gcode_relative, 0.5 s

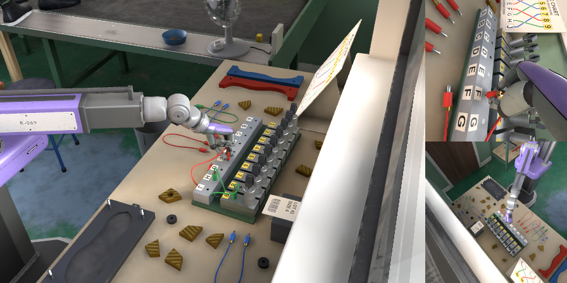R 711 344 72, 37 -22 -91, 50 86 0, 0, tips 15 44 121, 15 67 123, 7 33 72, -8 29 64, -18 31 57. Base. Camera 1142 -647 962, -34 71 -61, 92 40 -4

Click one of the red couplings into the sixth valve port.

G91 G1 X-0.1 Y0.1 Z1.2 A0.0 B0.0 C0.0 S9.5
M100 (thumb) -1.6 -26.8 6.7
M100 (index) -1.9 13.4 3.8
M100 (middle) -0.5 4.0 13.3
M100 (ring) -0.2 1.6 10.5
M100 (little) -1.0 1.8 10.5
